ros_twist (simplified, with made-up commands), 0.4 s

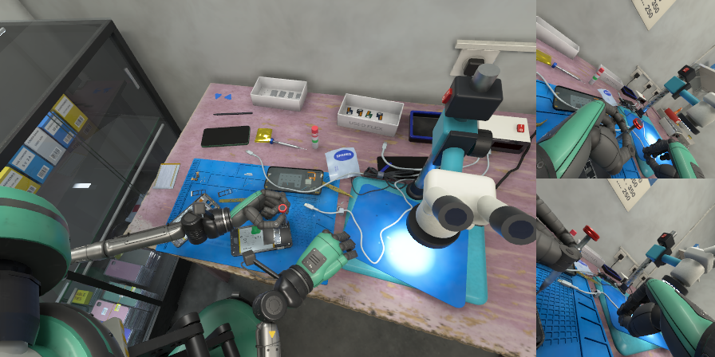R 514 85 49, 61 10 -79, 76 24 61, 0, tips 13 40 124, 21 48 125, 4 50 125, -12 51 122, -28 53 109. L 447 185 84, 63 -76 -14, -77 -64 0, 0, tips 19 -37 106, 19 -53 108, 6 -46 62, -10 -43 56, -22 -42 51. Camera 362 -77 694, 13 52 -84, 88 -45 -15

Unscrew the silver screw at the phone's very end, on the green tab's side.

right_twist: {linear: {x: 0.000, y: 0.000, z: 0.000}, angular: {x: 0.00, y: 0.00, z: 0.00}}
right_gripper: {position: 0.000}
right_thumb: {thumb_x: 0.000, thumb_y: 0.000, thumb_z: 0.000}
right_index: {index_x: 0.000, index_y: 0.000, index_z: 0.000}
right_middle: {middle_x: 0.000, middle_y: 0.000, middle_z: 0.000}
right_ring: {ring_x: 0.000, ring_y: 0.000, ring_z: 0.000}
right_little: {little_x: 0.000, little_y: 0.000, little_z: 0.000}
left_twist: {linear: {x: 0.002, y: 0.005, z: 0.000}, angular: {x: -0.01, y: -0.02, z: 0.38}}
left_gripper: {position: 0.001}
left_thumb: {thumb_x: 0.000, thumb_y: 0.000, thumb_z: 0.000}
left_index: {index_x: 0.000, index_y: 0.000, index_z: 0.000}
left_middle: {middle_x: 0.000, middle_y: 0.000, middle_z: 0.000}
left_ring: {ring_x: 0.000, ring_y: 0.000, ring_z: 0.000}
left_little: {little_x: 0.000, little_y: 0.000, little_z: 0.000}
